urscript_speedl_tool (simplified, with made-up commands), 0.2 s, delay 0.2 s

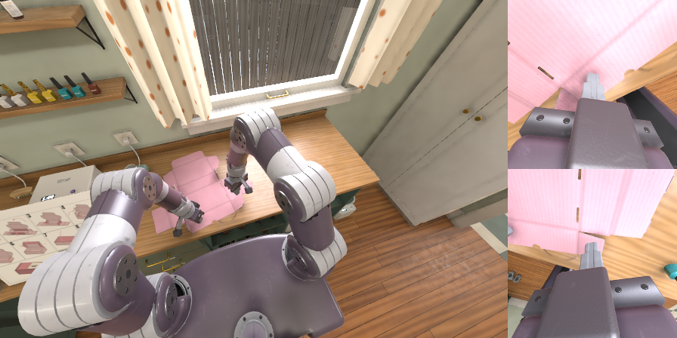R -82 740 400, -8 100 -4, 68 8 73, 0. L -247 795 285, 13 99 7, 92 -9 -37, 0. Base. Camera 813, 0 81 58, 100 0 0

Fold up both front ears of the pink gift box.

right: speedl(in_tool([-0.069, 0.065, 0.073, -0.11, -0.02, 0.67]), a=5)
right: rq_move(255)
left: speedl(in_tool([-0.004, 0.002, 0.004, 0.00, 0.00, 0.00]), a=5)
left: rq_move(254)
set_base([0.000, 0.000, 0.00])
